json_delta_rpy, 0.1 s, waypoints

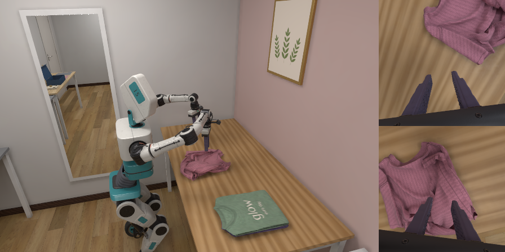R 521 -100 184, 3 0 -100, -49 -87 -1, 42. L 565 209 197, 13 -1 -99, -89 -43 -12, 45. Base. Camera -15 -1469 1050, 26 87 -43, 95 -30 -3

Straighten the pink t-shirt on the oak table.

{"right": {"position": {"x": 16.6, "y": 2.9, "z": -23.5}, "rotation": {"roll": 0.3, "pitch": 0.0, "yaw": -11.6}}, "left": {"position": {"x": 0.3, "y": 0.3, "z": 0.0}, "rotation": {"roll": 0.1, "pitch": -0.1, "yaw": -0.1}}}
